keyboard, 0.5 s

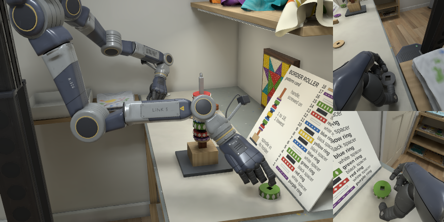R 224 487 765, 43 88 18, 38 0 -92, 40, tips 15 9 116, 15 84 117, 6 43 74, -10 40 66, -21 39 59. L -113 532 1513, -46 88 -10, -21 0 98, 18, tips 17 -23 107, 17 -69 108, 7 -43 68, -10 -40 60, -21 -40 54. Base. Camera 544, -2 35 94, 100 5 0

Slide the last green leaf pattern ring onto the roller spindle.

L> d24 r56 s72 q15 l1 x15 middle 0 0 -2 ring 0 -1 -2 little -1 -1 -2
